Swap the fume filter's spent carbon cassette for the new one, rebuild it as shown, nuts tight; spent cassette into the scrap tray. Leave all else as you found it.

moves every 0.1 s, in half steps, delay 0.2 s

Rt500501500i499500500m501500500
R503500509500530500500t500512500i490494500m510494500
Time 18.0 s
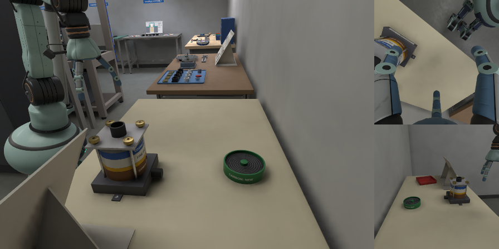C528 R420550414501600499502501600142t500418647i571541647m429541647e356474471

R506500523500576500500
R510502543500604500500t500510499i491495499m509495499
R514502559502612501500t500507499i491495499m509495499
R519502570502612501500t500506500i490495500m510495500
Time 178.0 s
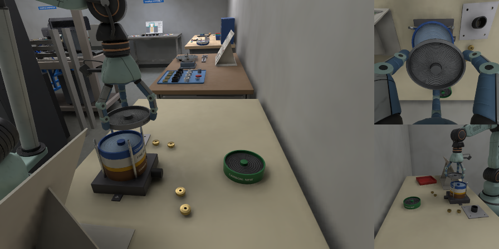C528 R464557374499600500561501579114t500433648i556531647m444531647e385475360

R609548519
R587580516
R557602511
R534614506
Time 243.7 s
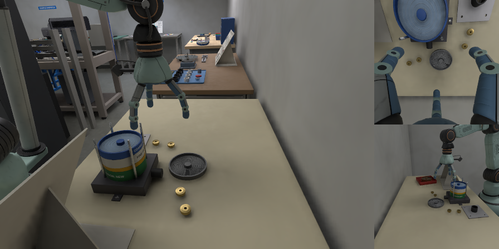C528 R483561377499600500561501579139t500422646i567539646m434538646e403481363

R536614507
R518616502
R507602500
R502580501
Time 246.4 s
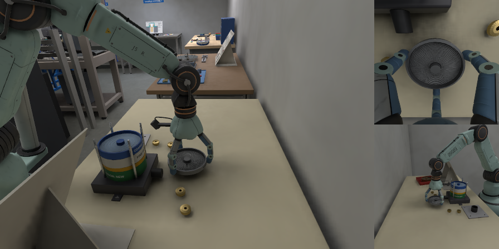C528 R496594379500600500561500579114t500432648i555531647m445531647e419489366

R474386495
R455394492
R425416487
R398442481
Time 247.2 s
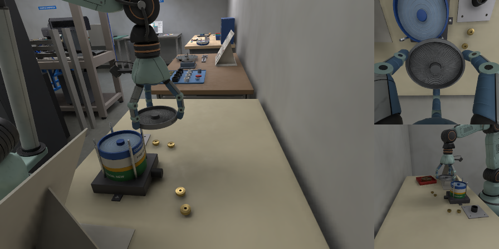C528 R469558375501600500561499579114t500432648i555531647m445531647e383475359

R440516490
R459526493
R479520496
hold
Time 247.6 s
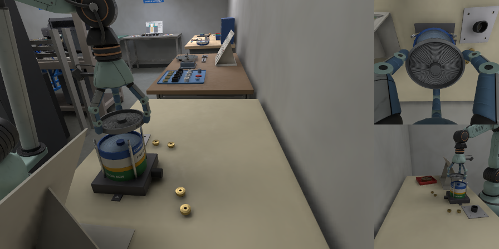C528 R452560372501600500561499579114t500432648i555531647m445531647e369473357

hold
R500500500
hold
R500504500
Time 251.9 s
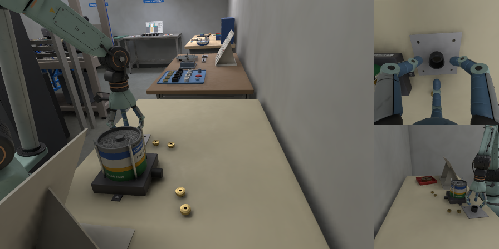C528 R441593417500600500561500579060t500460647i533519647m469518646e394477367

R498500499t500504500i501500500m498501501
R498504499t500504499i495497499m504497499
R500518500t500500501i502501501m498501501
R500534500t500505501i496498501m504498501
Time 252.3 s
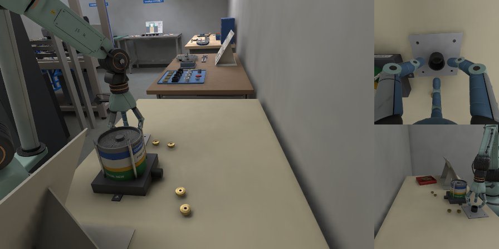C528 R441593417500600500561500579052t500465646i529517646m471517646e393477367

R499542502t500511501i491495501m509495501
R497540501t500512500i489494500m511494500
R498524499t500504499i495497499m505497499
Rt500510496i488493494m512493494
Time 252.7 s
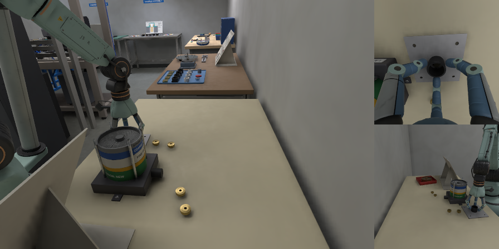C528 R441601417500600500561500579037t500473647i523513647m477513647e397479371

Rt500517492i478487488m522487488
Rt500522490i473484484m527485484
Rt500521490i474484484
hold
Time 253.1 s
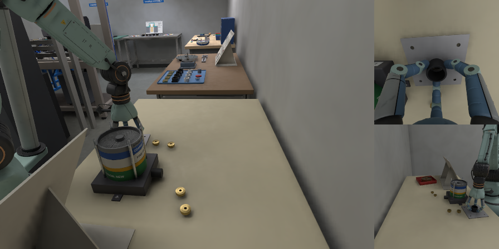C528 R441602417500600500561500579033t500475646i521512646m478512646e398479371

R500498500
R500482500
R500460500
R500428500498500499500
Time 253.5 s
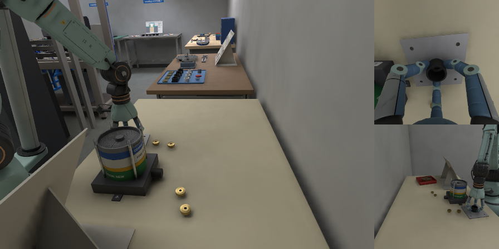C528 R441601417500600500561500579033t500475646i521512646m479512646e397479371

R500398500
R502384497500502500500
R502382489
R506382476
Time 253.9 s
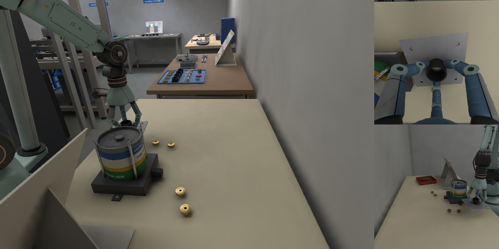C528 R441581417501600500562499579033t500475646i521512646m479513646e388476363

R508390458
R516416427499502502500
R523442398
R527470379500502500500
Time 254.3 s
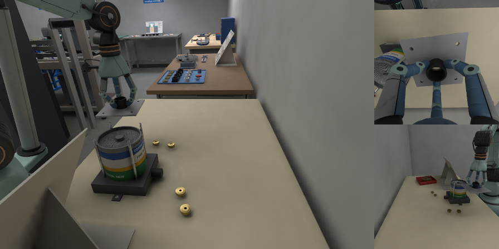C528 R443559407500600500562499578033t500475646i521512646m479513646e378474354

R525490373
R523500388497502501500
R519504412
R514516435
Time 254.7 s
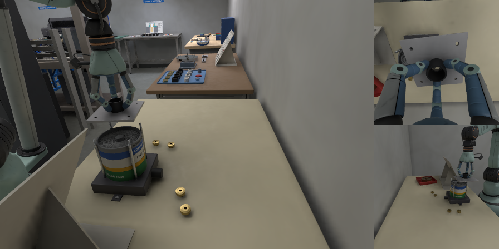C528 R448555382500600501563499578033t500475646i522512646m479513646e368474354

R509526453498502499500i474486484m524484485
R505520477
hold
hold
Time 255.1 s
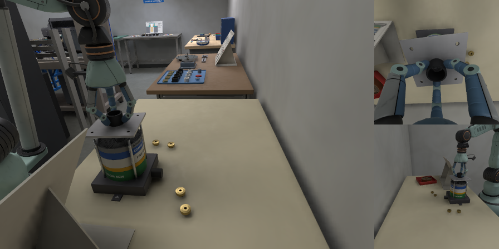C528 R450559372500600501564499577033t500475646i521512646m479512646e368473357

hold
R500506500498506499500
R501512498498510499500
R501510498500508500500
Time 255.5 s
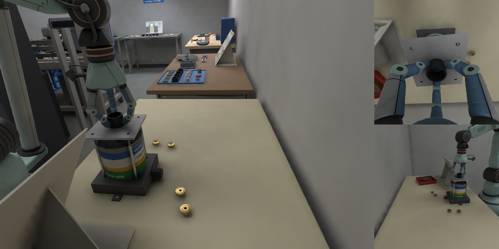C528 R450560372501600500565500576033t500475646i521512646m479512646e368473357

R500504500
hold
hold
hold
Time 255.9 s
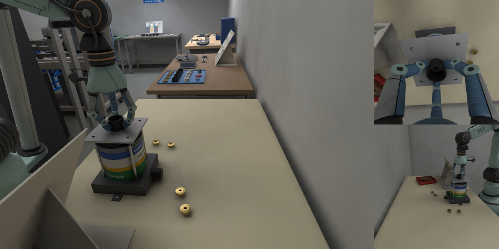C528 R450561372501600500568500574033t500475646i521512646m479512646e368473357

R500500500
R500502500
R500504500
R500508500
R498516499
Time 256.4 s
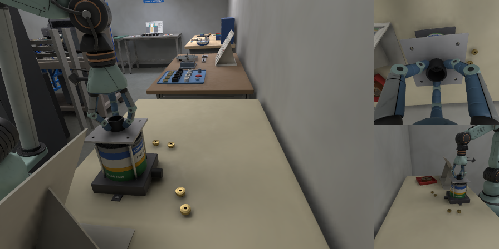C528 R450562372501600500568500574033t500475646i521512646m479512646e369473357

R498520499
R500516500
R500510500
R500504500
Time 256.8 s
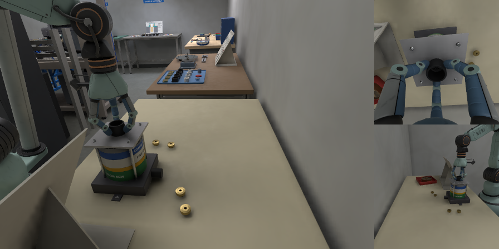C528 R450566371501600500568500574033t500475646i521512646m479512646e370473357

R500502500
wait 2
R502502501500524500500
R502502501500538500500
R500502500500504500500
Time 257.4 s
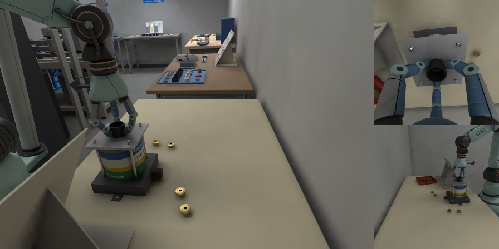C528 R450566371501600500569500572033t500475646i521512646m479512646e370473357

R500500500500462500500i472490485
R500500500500446500500
R500500500500454500500
R501500498500490500500t500520491i477484486m527486485
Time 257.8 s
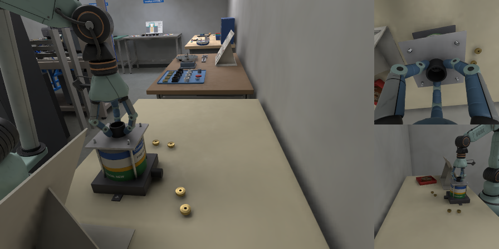C528 R450566372500600500565500576033t500475646i520512646m478512646e370473357

R504500498500524500500i480482487m529489485
R504500498500528500500
R501500498500516500500m529487484
R501500498500508500500
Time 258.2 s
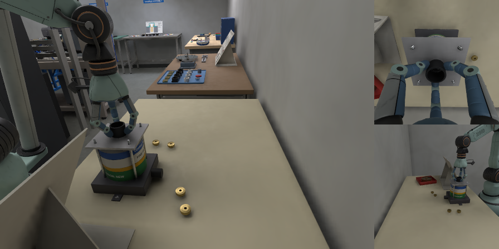C528 R450566372500600500564500577033t500475646i519513646m477511646e370473357

hold
Ri476485486m527485485
hold
R500502500t500515494i481489490m521489490
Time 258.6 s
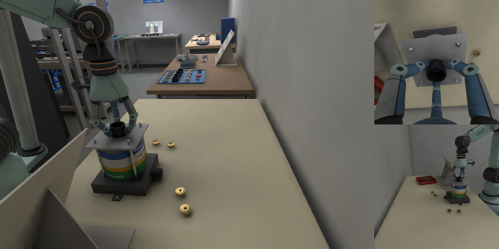C528 R450566372500600500568500573035t500475646i521512646m477513646e370473357

Rt500505498i493496497m507496497
R500500500t500499500i501500500m499501500
R500498500t500497500i502501500m497501500
R500494500500498500500t500495500i504502500m496502500
R500472500500492500500t500491500i509505500m493504500
R503450502500484500500t500502500i501500500m502499500
R515450517500470500500t500510498i489494497m511494497
R529464536500458500500t500503500i496498500m503499500
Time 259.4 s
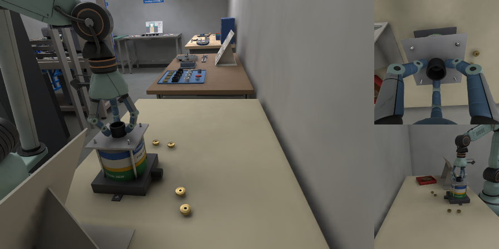C528 R450562372500600500565500576048t500467646i527515646m472516646e369473357

R549482561500452500500t500502499i497498499m503499499
R564494578500450500500t500509497i489494495m511494495
R574504591502452501500t500503500i496498499m504498499
R577514598502452501500t500508497i488493495m511493495
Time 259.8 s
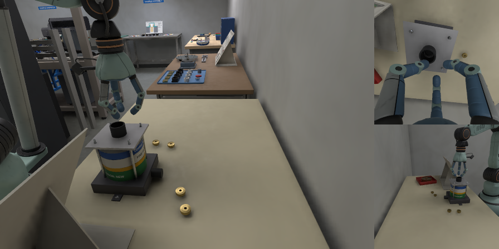C528 R458555381500600499538500592034t500474645i521512645m478512645e380474358

R575540594501450498500t500494503i508505504m493504504
R566568581501450498500
R547594559503452499500
R531612540503452499500i504502501
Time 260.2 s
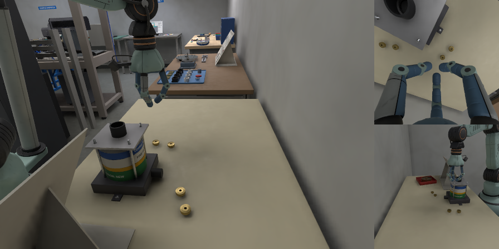C528 R474561401500600499502501600023t500478645i516509644m484509644e400480367

R516616520504452498500
R506614509504452498500
R502600501501454498500
R500580500501458498500
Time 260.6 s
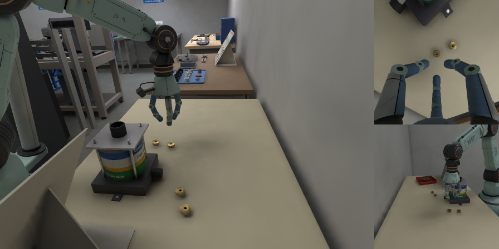C528 R480584409499600500466500594035t500474647i522513647m478513647e412486373

R498546499501476498500
R498516499501492498500
hold
hold
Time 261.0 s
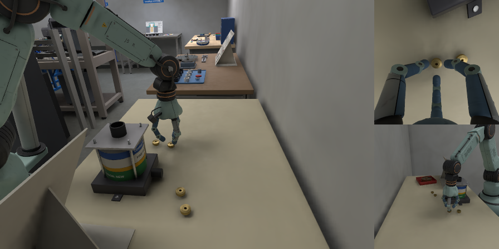C528 R480598409500600500445500583035t500474647i522513647m478513647e416488375

R501512498
R500524500
R500526500
R500520500t500506500i496498500m504498500
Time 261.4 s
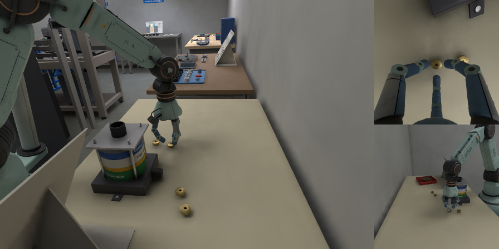C528 R480600409500600501445500583035t500474647i522513647m478513647e417489376

R500514500
R500508500t500506500i496498500m504498500
Rt500501500i498499500m502499500
Rt500507497i492495497m508495497
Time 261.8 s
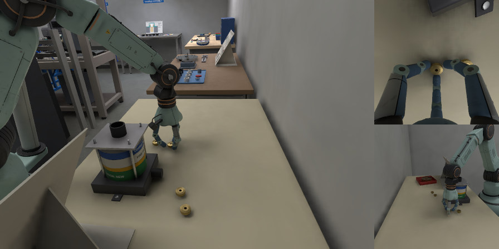C528 R480604409500600501445500583028t500479647i519511647m481511647e418490376

Rt500515493i483490491m517490491
Rt500521489i475486484m525485484
Rt500520489i475485483m526486483
Rt500520489i474485482m527486482
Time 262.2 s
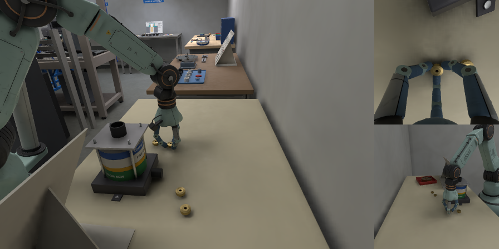C528 R480604409500600501445500583020t500483646i516509646m484509646e418490376

R500496500499498502500i473484481
R500470500499492502500
R500440500500484500500
R500408500501470498500
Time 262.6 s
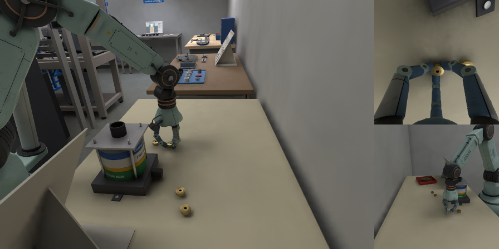C528 R480603409500600500444500583019t500484645i516510646m484508646e418490376

R499392497500458500500m528488481
R495382492500454500500
R491384485499454502500
R479388467499454502500
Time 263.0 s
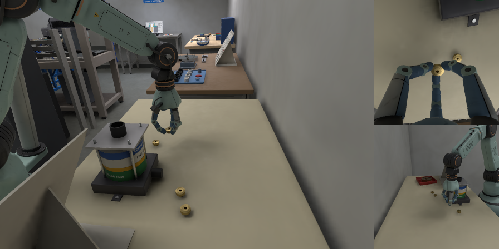C528 R480583408500600500425500566019t500484645i516509646m484508645e408484372

R467398448499452502500
R452424423502452501500
R443456408502454501500
R446484415499454502500
